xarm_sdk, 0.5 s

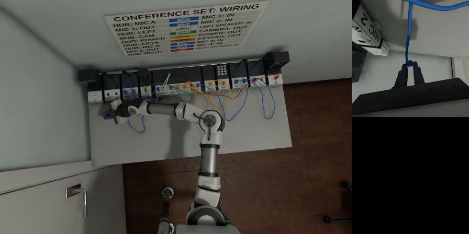R 647 475 87, -13 79 -60, -90 -35 -26, 15. Base. Camera 489 109 1319, 13 1 -99, 4 -100 0
arm.set_servo_cartesian([647.1, 475.2, 86.5, -156.4, 48.7, -50.4])
arm.set_gripper_position(116)
base.move(0.0, 0.0, 0.0)

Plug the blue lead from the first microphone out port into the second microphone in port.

arm.set_servo_cartesian([664.5, 469.9, 134.7, -137.2, 26.9, -17.0])
arm.set_gripper_position(0)
base.move(0.1, -0.1, 0.0)
